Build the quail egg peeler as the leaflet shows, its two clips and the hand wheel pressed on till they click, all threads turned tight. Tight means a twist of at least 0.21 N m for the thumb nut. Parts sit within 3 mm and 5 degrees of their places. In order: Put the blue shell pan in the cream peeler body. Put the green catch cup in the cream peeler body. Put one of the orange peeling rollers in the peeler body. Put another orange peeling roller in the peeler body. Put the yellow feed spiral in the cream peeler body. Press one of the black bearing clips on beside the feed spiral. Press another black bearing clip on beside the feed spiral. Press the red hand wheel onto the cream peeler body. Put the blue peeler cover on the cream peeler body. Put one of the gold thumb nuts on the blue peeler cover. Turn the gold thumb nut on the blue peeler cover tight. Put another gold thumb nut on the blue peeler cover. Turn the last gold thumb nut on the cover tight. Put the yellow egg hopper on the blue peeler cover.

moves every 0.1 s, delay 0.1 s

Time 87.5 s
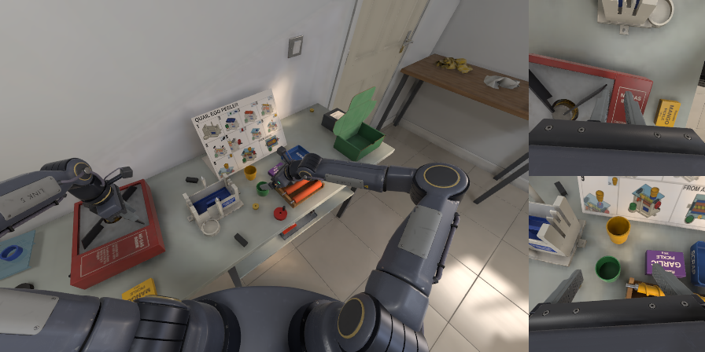C550 R506665383448575541560498580110e599595319 L396648331513599510559500419023e393555255

R495503496e497507504
R498501498
hold
R500500499
hold
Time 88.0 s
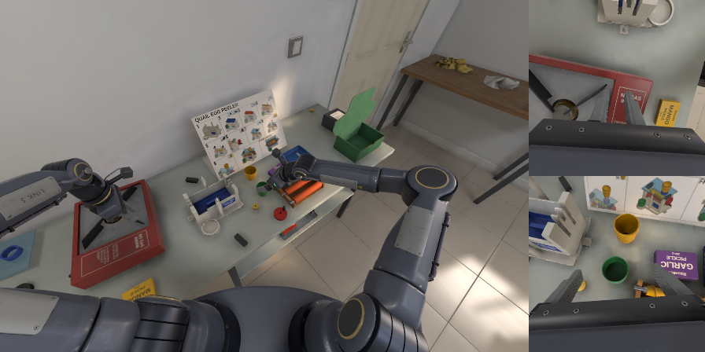C550 R503667382448577538559499581110e598599321 L396649331513599510559500419023e393555255

hold
hold
R501499499
R502498498
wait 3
R494510502499500500465
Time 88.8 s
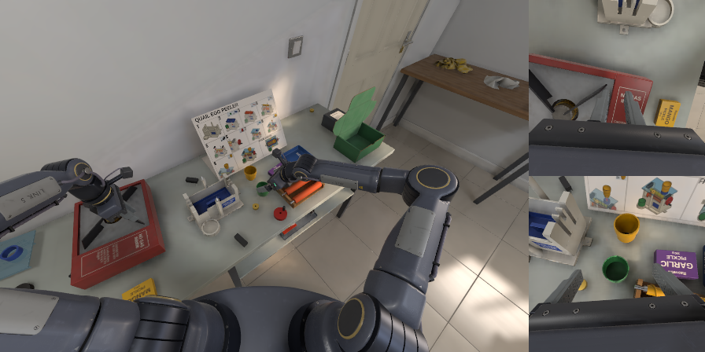C550 R504667382448577538559499581110e598598321 L396649331513599510559500419023e393555255

R488522505499500501460
R487528506
R489528505500500500460
R493524503
R497519501501500500473
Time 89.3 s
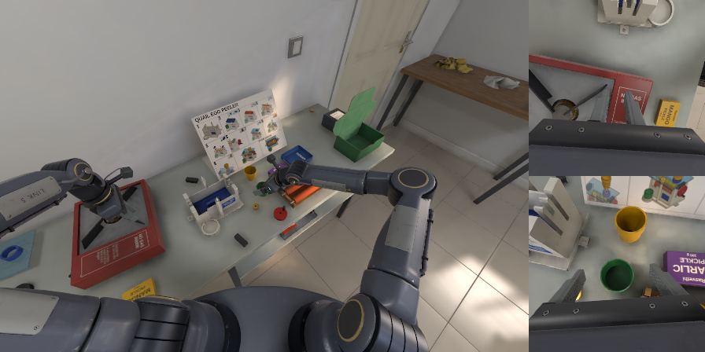C550 R498678384448577537559501581094e593606325 L396649331513599510559500419023e393555255

R499510500
R501503499500500500500
R501499499
hold
R500499499500500500496
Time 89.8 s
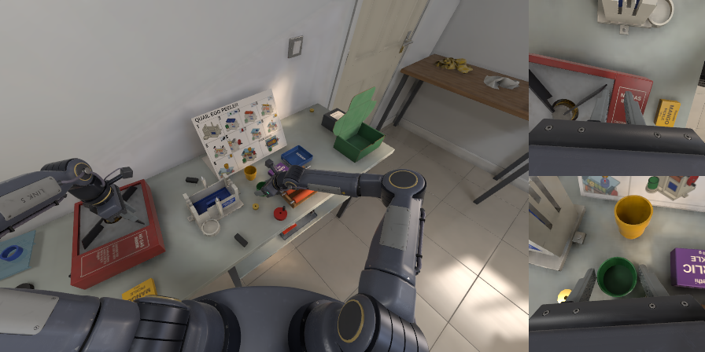C550 R497684385448577537559501581067e591609327 L396649331513599510559500419023e393555255

hold
R501499499500500500496
hold
R501499500501500500496
hold
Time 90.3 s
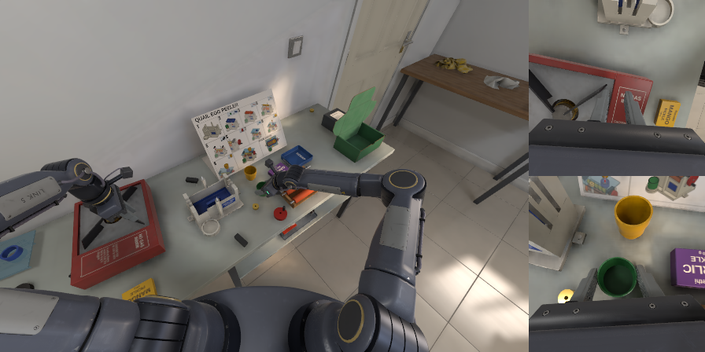C550 R497684385448577537559501581059e591609327 L396649331513599510559500419023e393555255

R500499499500500500496
hold
hold
R501486499
R500474496
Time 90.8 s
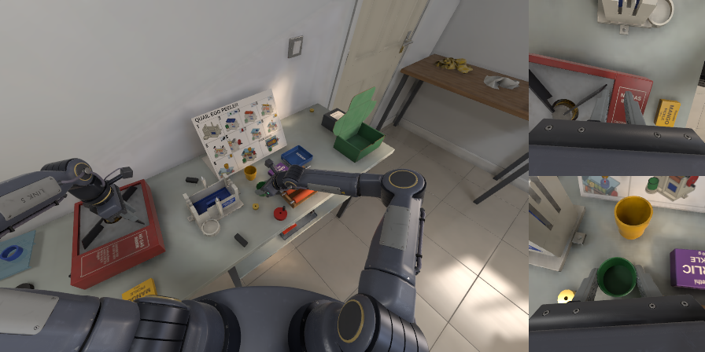C550 R497683385448577537559500581055e591609327 L396649331513599510559500419023e393555255

R494472482e502481496
R487478468500501500500e500479496
R482486458500502500500e496480498
R479494453500503500500e492490502
R477498451500503500500e490502506
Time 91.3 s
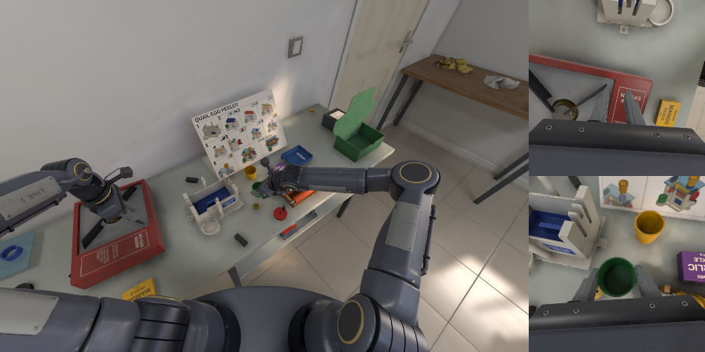C550 R492672373449577538560500580055e591598325 L396648331513599510559500419023e393555255

R477498455500503501500
R481498465
R486499474499502500500
R490499483
R491499487
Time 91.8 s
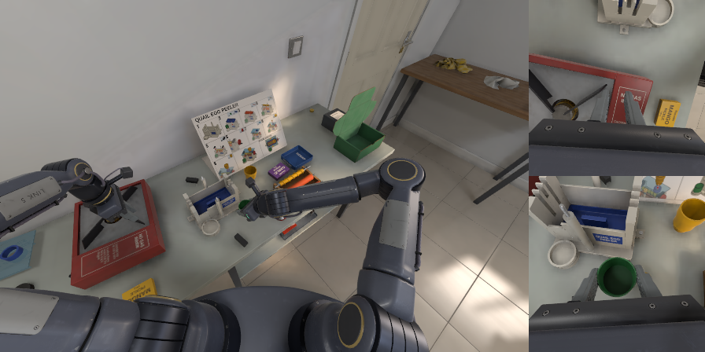C550 R481671352450577541564500577055e585600329 L396649331513599510559500419023e393555255

R486499481500501500506
R479498474500502500500
R478498475500503500500
R481498480500503500500
R487498486e482507505
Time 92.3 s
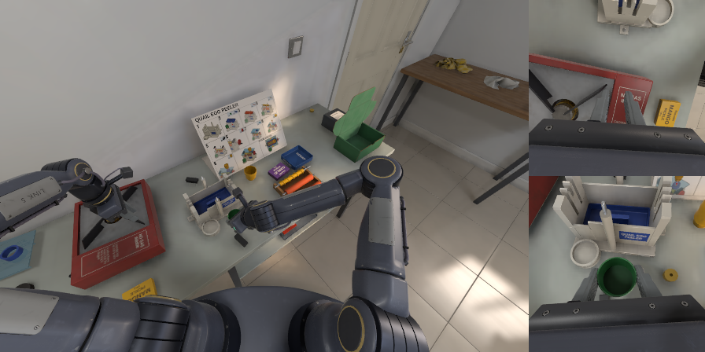C550 R472671341452577542566500575055e574603333 L396649331513599510559500419023e393555255

R488499490500501501500
R479498491500502501500
R469497491500504500500
R466498495500504500500
R471498500501503500500
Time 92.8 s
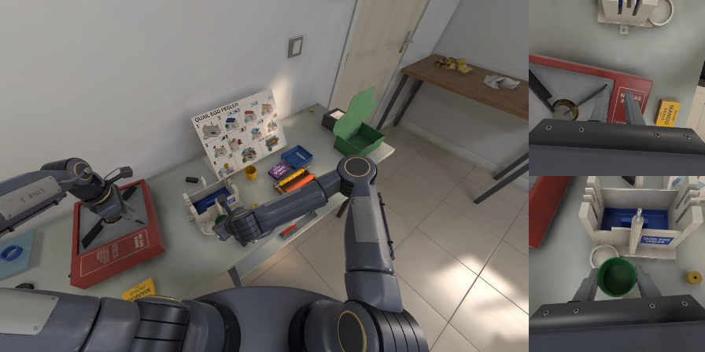C550 R460670336454577544570501572055e559605336 L396648331513599510559500419023e393555255

R484498501
R496498500500501500500
hold
hold
R496504504500500501500
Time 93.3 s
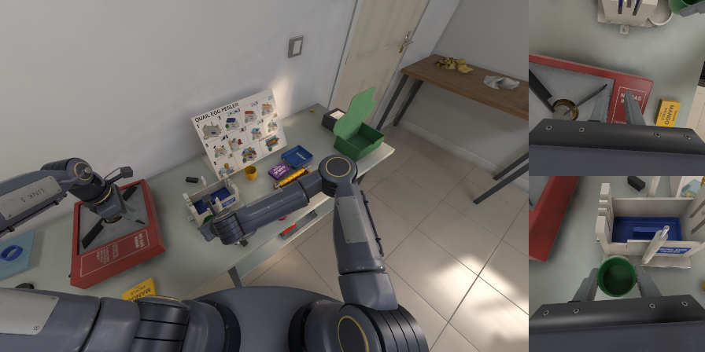C550 R452669336455577546572501569055e550605336 L397648331513599510559500419023e393555255

R491509509
R490510510500499502500
R490509509
R495508505500500501500
R499507501e497510500
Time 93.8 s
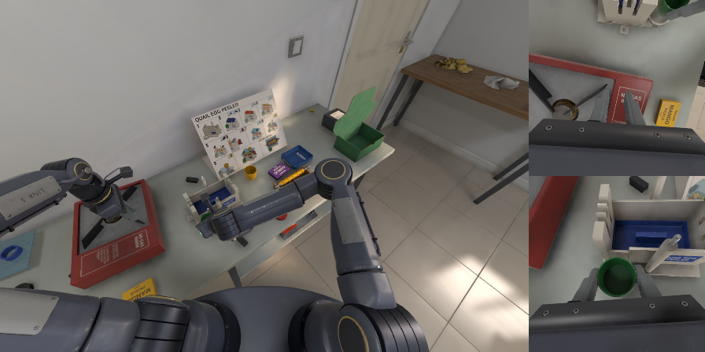C550 R448674340453576545571502570055e548609336 L396648331513599510559500419023e393555255

R501507499
R501507499
R501507499
R501508499
R501505499
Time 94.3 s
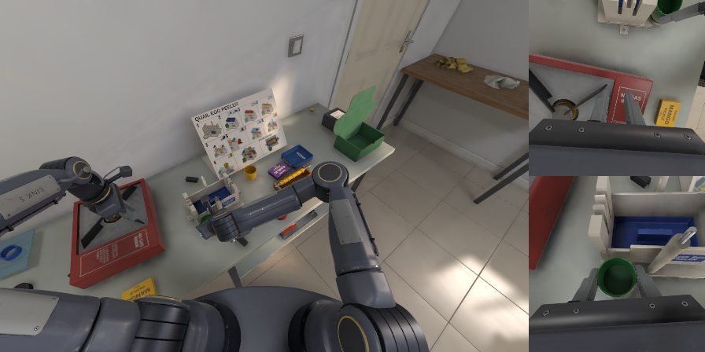C550 R447678341453576545572502570055e547612336 L396647331513599510559500419023e394554255

hold
hold
hold
R501500499
R501502499
R501503499
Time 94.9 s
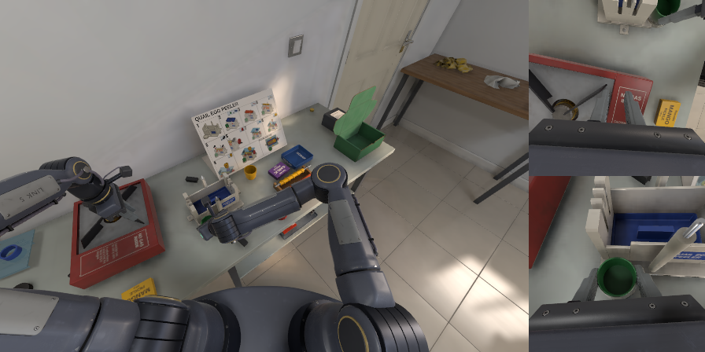C550 R448679341453576545572502570055e547613336 L396648331513599510559500419023e394554255

R500502500500500500510
hold
hold
R501501499
hold
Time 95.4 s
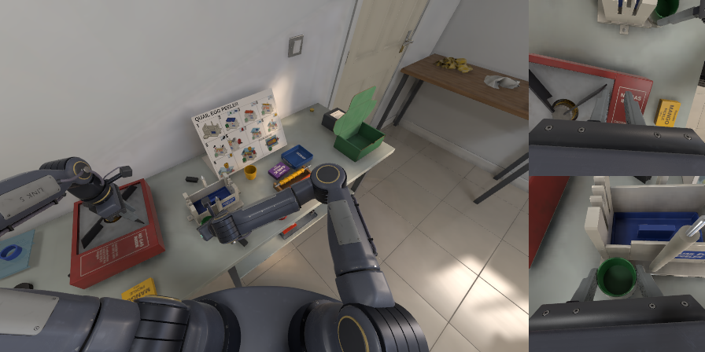C550 R447680341454576545572502570064e546614337 L396648331513599510559500419023e394555255

hold
hold
hold
R502486498 L513499502501500500505
R504472497 L526499507501500499509
R505464495 L538498510501500499500
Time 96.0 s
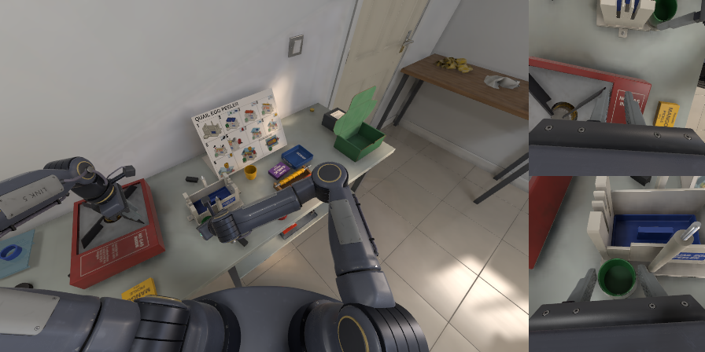C550 R448677340453576545572502570065e547612336 L400648332514599510559500419023e394554256

R507461494 L546499513501500498513
R516463489e516478498 L549499514502499498500
R526466483 L551499514502499498504
R536475477 L551499514502500498500
R543483474 L550499514501500498503
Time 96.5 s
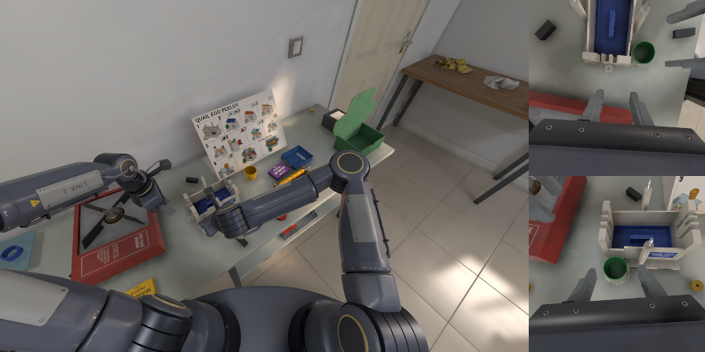C550 R457659334453576545572502570065e554600335 L425649340517598513559500420040e395554264

R547486476e540486491 L550499514501500498500
R548486478e542488488 L550498514502500498500
R544488483 L550499514502500498500
R538490488 L551499514502500498500
R526493493 L550499514502500498500
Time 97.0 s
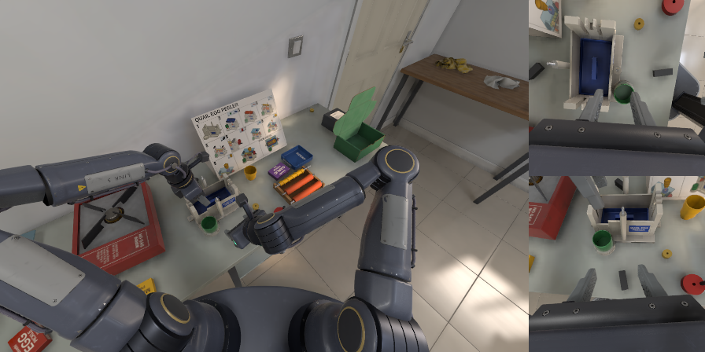C550 R481651323453576545572502570065e575591329 L452648348520597515559500420043e397557281

R516495496 L549498514502500498500
R518495497e522497489 L549499514502500498500
R526492497e532495481 L549499514502500498500
R538489497e548492467 L551499514502500498500
R544487498e557492454 L549499514502500498500
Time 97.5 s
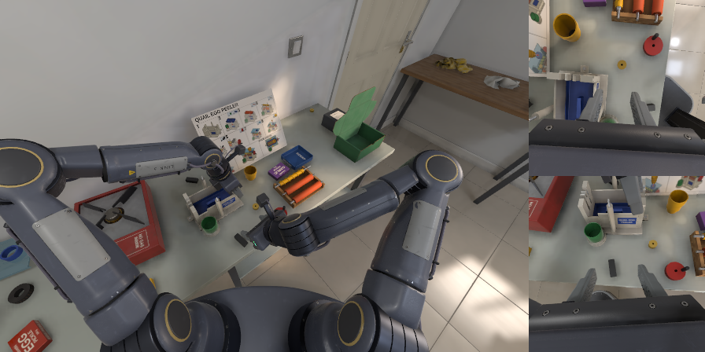C550 R494647321453576545572502570065e591587321 L480648356524596518559501420043e407561300

R540488499e552495453 L550498514502500497500
R530491501 L550499514
R520494502 L550501514501500498500
R515495502 L548504514502500498500
R521493503 L548507514502500497500
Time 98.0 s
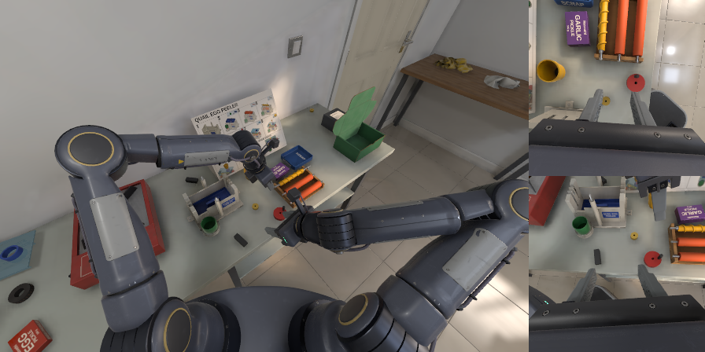C550 R511642322453576545572503570065e614584300 L507649365527594520559500420043e424567316

R532490507e531511454 L548510514502500497500
R540488512e533521447 L545514513502500498500
R545487517e529527447 L544519513502499498500
R547487521e522529454 L542523512502499498500
R545487523e515526465 L539524512502500498500
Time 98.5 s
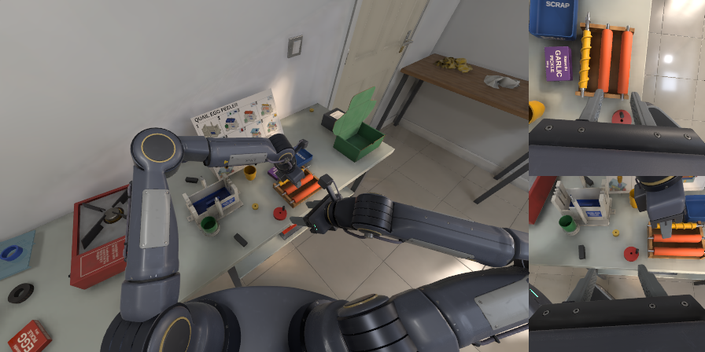C550 R531636329453576545572503570065e629592275 L532657372530593523560500420043e445577327

R537489520e509520477 L532522510
R526492515 L523516507501500499500
R513495508 L511507503
L502501500501500499500
R499499499
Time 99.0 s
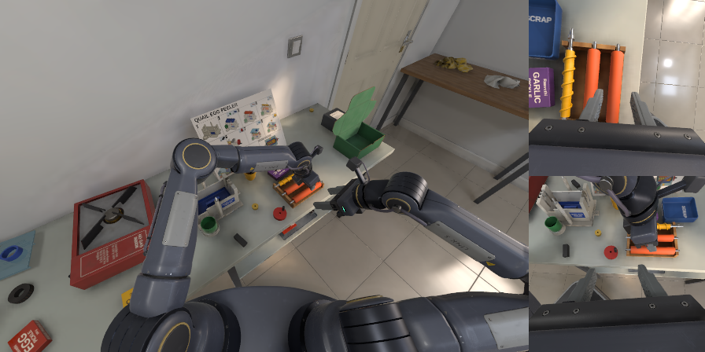C550 R546632337453576545572503570065e633601263 L546666377532592524560500420043e459587331

hold
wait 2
R498500499 L498499499
R497500499 L497498499
R497499499
L499499499
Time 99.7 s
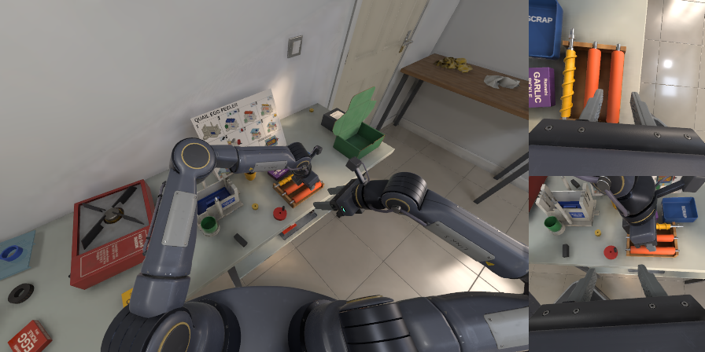C550 R545633337453576545572503570065e634601263 L545666377532592524560500420043e459586331

hold
hold
L500511500
L501523502
L502530503
L502531504
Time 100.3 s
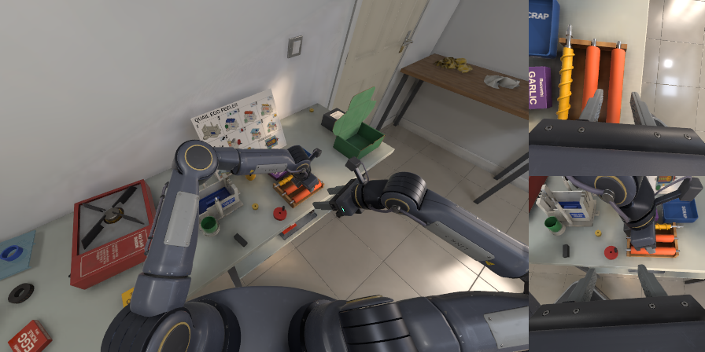C550 R545632337453576545572502570065e634601264 L546671377532592524560500420043e460589332

L503527504
L504518503
L503509501
hold
hold
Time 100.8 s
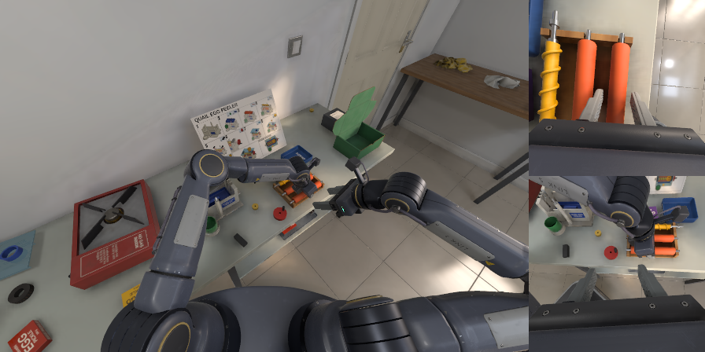C550 R545632337453576545572503570065e633601263 L548684379532592524560500420043e464598334

L499499499500500499495
hold
L499499499500500500500
hold
hold
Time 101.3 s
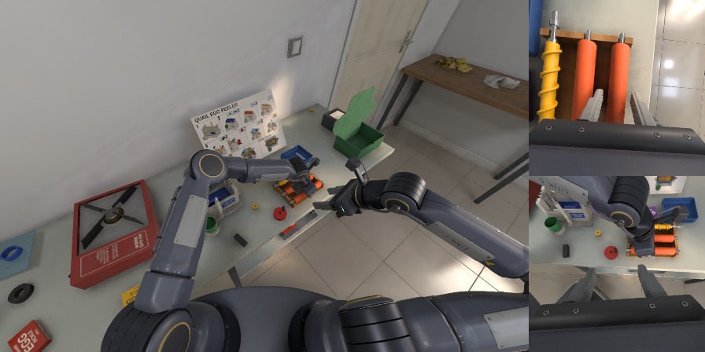C550 R545632337453576545572503570065e634601264 L548684379532591524560500420043e464598334

L499499500500500500495
hold
L499499499500500500495
hold
L499499499501500500495
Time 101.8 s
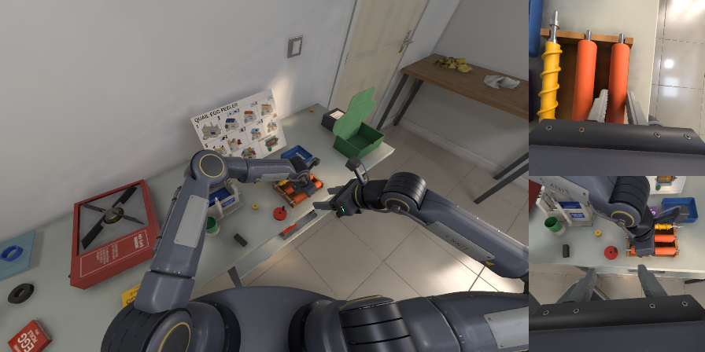C550 R545632337453576545572503570065e634601264 L548684379532592524560500420028e464598334

hold
L499499499500500500495
hold
L499499499500500500504
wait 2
L499486499
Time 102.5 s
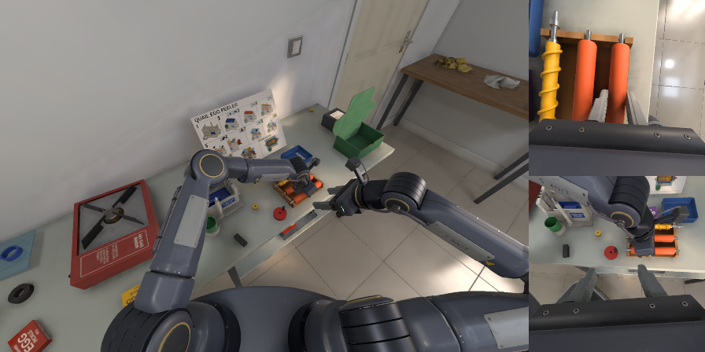C550 R545632337453576545572503570065e634601264 L548684379532592524560500420027e464598334

R499500500500499500496 L499473499
R497504505500495497500 L497462499
R496508511500490494500 L492458498
R495510516500486492496 L482454498
R495512517500485491500 L473454496501500500500
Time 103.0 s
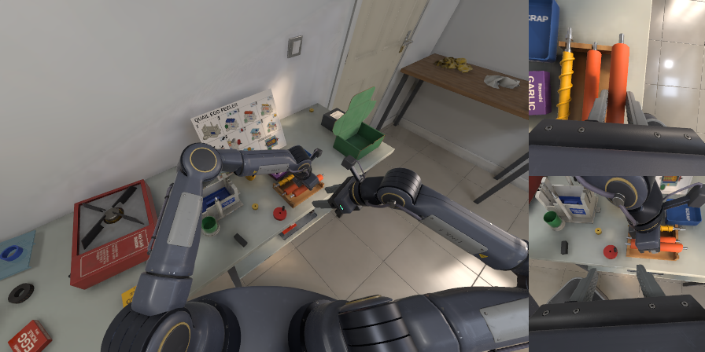C550 R544634340453578542566500575061e633601268 L546669379532592525560501420027e461590332

R495512517499485491496 L467457496
R495512518499484491500 L462459495501500501500
R495511518500484491496 L456469495501500501500
R496511517500485491500e488506530 L454477495501500501500
R497509514500488493496 L458485495501500501500
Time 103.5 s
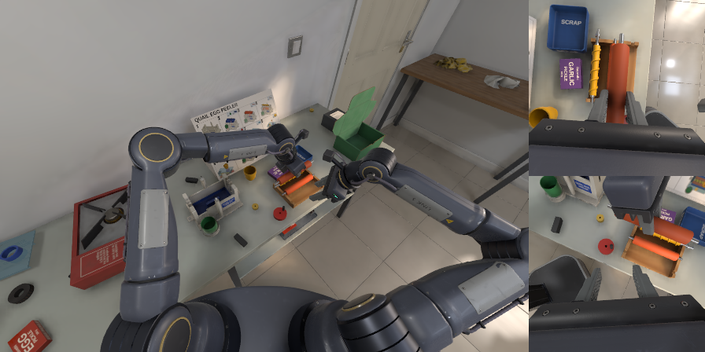C550 R542641350456586527540492591049e628603285 L528648377531591526560503420027e442575325

R497506510500491495500 L467493495501500501500
R498505508500493496500 L477498496
R498505508500493496500 L484499498
R498508512500490494500 L479499498501500501500
R496510517500486492500 L467499496
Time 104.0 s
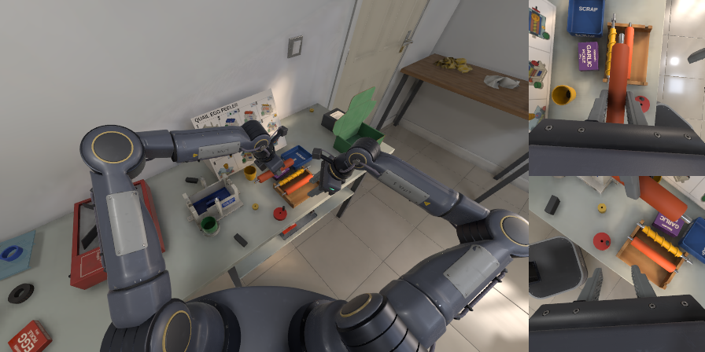C550 R541646357461590518521489597045e623605295 L512644376530591528560505420027e429570320

R496511518500485491497 L455498495501500501500
R496511517500485491500 L449499494502500501500
R497508513500488493500 L451499493
R498506510500491495500 L457499494501501501500
R499505509500493496497 L470499496
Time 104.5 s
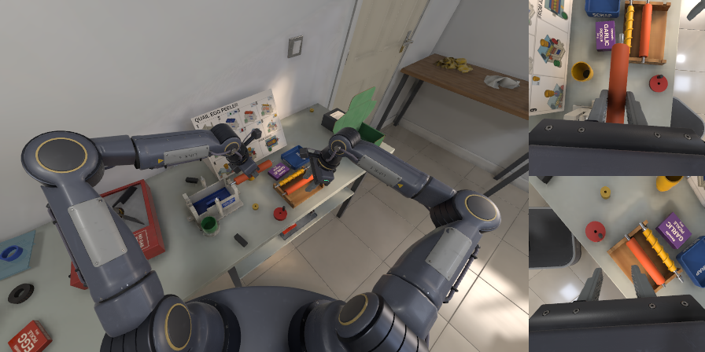C550 R540652366471595509493489599045e614605308 L489644373528591530560508420027e414566309

R499505509500493496500 L482499497501500501500
R498508513500489494500 L482499498
R497510517500486492500 L475500497
R497511519500485491500 L464502496501500501500
R498511519500484491500e475506520 L454504494
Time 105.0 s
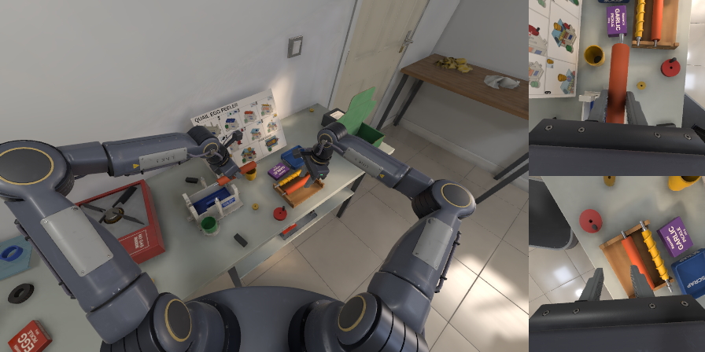C550 R539656373480598504473491596042e606605316 L475644372527591531559510420027e406565302

R497511519500484491500 L450509493502500501500
R497511519500485491500 L451513494502500501500
R498510518500486492500 L459513495
R499508515501488493500 L469510496501500501500
R500504508501493496500 L483505497
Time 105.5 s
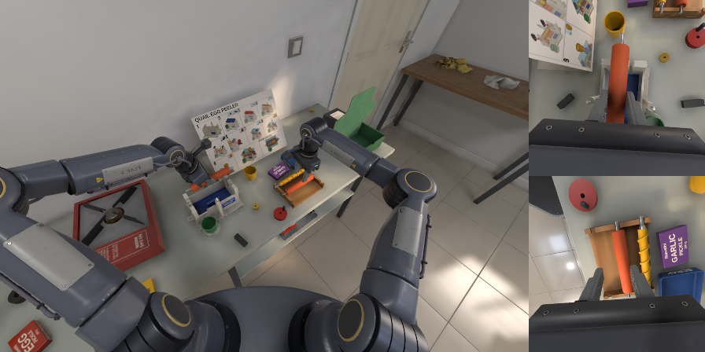C550 R538663385496600499445499584042e592607326 L450650369526591534559513420027e394566289

hold
L501499499
hold
hold
hold
